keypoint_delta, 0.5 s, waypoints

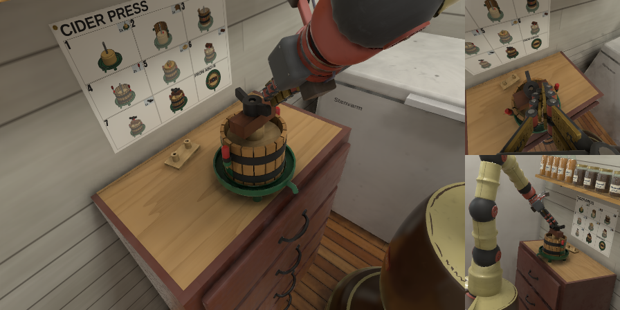R 52 259 433, -24 71 66, 94 0 35, 0. Camera 493, -5 69 73, 100 7 0

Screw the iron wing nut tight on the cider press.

R487481490453480501527480532
